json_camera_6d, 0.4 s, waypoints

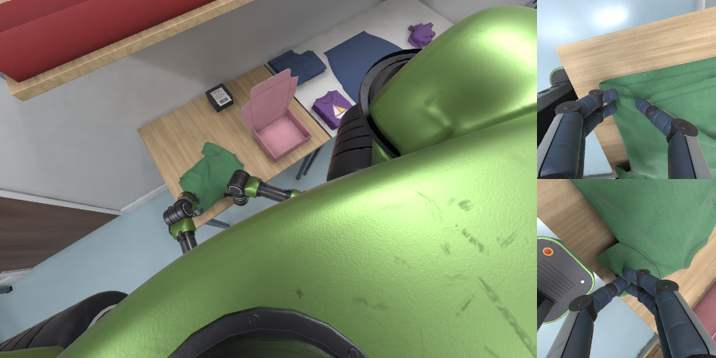R -138 62 903, -14 -10 99, -4 -99 -10, 0, tips 0 -7 146, 12 4 147, -12 4 147. L -346 135 881, 0 31 95, -30 -91 30, 24, tips 0 21 145, 12 -20 146, -12 -20 146. Base. Camera 1709, 0 -31 -95
{"right": {"position": [-0.138, 0.062, 0.903], "rotation": [-0.989, 0.058, -0.136, -0.044, -0.994, -0.102], "gripper": 0.000, "thumb": [0.000, -0.007, 0.146], "index": [0.012, 0.004, 0.147], "middle": [-0.012, 0.004, 0.147]}, "left": {"position": [-0.346, 0.135, 0.881], "rotation": [-0.954, 0.286, -0.093, -0.301, -0.905, 0.299], "gripper": 0.024, "thumb": [0.000, 0.021, 0.145], "index": [0.012, -0.020, 0.146], "middle": [-0.012, -0.020, 0.146]}, "base": [0.000, 0.000, 0.000]}

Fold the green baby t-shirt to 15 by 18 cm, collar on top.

{"right": {"position": [-0.138, 0.062, 0.903], "rotation": [-0.989, 0.058, -0.136, -0.044, -0.994, -0.102], "gripper": 0.000, "thumb": [0.000, 0.020, 0.130], "index": [0.012, -0.017, 0.135], "middle": [-0.012, -0.017, 0.136]}, "left": {"position": [-0.346, 0.139, 0.893], "rotation": [-0.954, 0.285, -0.093, -0.300, -0.906, 0.298], "gripper": 0.023, "thumb": [0.000, 0.021, 0.146], "index": [0.012, -0.020, 0.146], "middle": [-0.012, -0.021, 0.146]}, "base": [0.000, 0.000, 0.000]}
